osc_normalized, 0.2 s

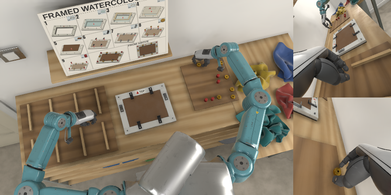R 667 -324 849, 0 0 -100, 63 78 0, 17, tips 15 24 124, 15 69 126, 6 44 74. L 473 291 908, 0 0 -100, -36 93 0, 5, tips 15 -37 125, 24 -57 125, 6 -57 126. Base. Camera 65 119 2159, 35 -9 -93, -25 -97 0

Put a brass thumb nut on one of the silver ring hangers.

[0.000, -0.001, -0.014, 0.000, 0.000, 0.000, 0.80, 0.000, 0.026, 0.000, 0.001, -0.029, 0.000, 0.000, 0.000, 0.000, 0.000, 0.000, 0.000, 0.000, 0.000, 0.000, 0.89, 0.000, 0.000, 0.000, 0.000, 0.000, 0.000, 0.000, 0.000, 0.000, 0.000, 0.000, 0.000]
